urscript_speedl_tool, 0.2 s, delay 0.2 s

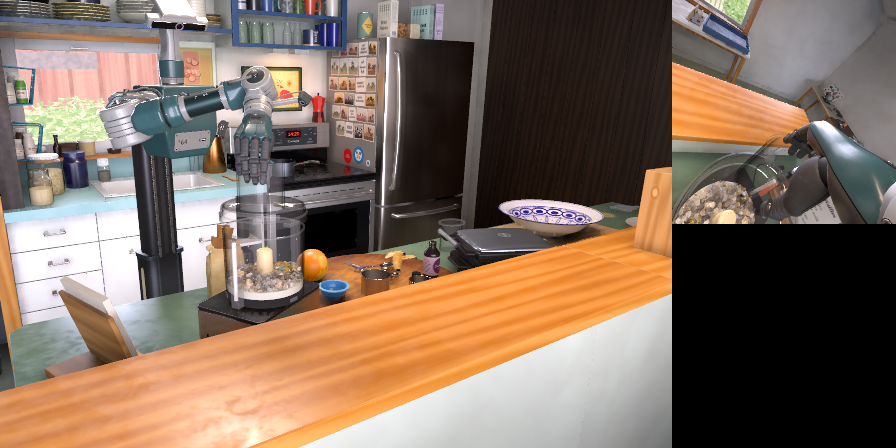R -151 211 1100, 1 99 -14, 3 -14 -99, 80, tips 15 -2 125, 20 100 126, 4 86 126, -12 88 122, -27 90 109. Base. Camera 612, 0 27 96, 100 -1 0

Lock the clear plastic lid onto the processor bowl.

speedl(in_tool([0.000, 0.000, 0.000, 0.00, 0.00, 0.00]), a=5)
rq_move(83)
set_thumb([0.000, 0.000, 0.000])
set_index([0.000, 0.000, 0.000])
set_middle([0.000, 0.000, 0.000])
set_ring([0.000, 0.010, -0.003])
set_little([0.000, 0.000, 0.000])
set_base([0.000, 0.000, 0.00])
